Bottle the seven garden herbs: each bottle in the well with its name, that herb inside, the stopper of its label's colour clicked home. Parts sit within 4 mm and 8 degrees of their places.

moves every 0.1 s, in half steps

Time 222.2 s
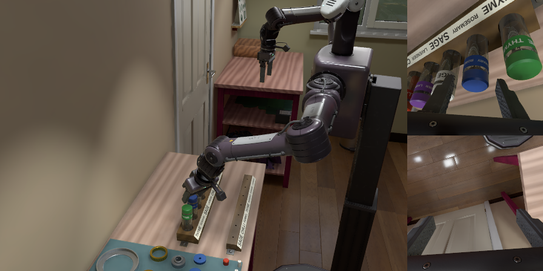C526 R573641689500600500459500409110e647566697 L490700531470587540420500440056e565607462

hold
hold
L504482501e504506501
L502454500e515506496
L502430500e517506494
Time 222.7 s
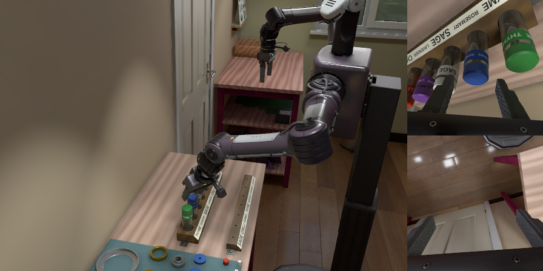C526 R573641689500600500459500409110e647566697 L490697531470587540420500440056e567608461

L500414502
L498418502
L498434502
L497458504
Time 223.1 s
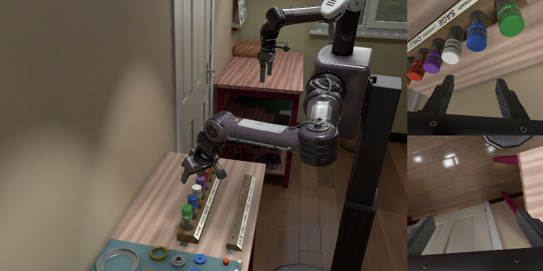C526 R574641689500600500459500409110e647566697 L489680531470586540420500440056e570608460

hold
L502496500
hold
hold
hold
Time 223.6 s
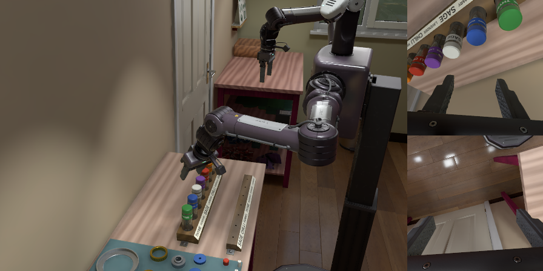C526 R573641689500600500459500409110e647566697 L489677531470587540420500440056e570608460

hold
L502498502
hold
hold
L502498500
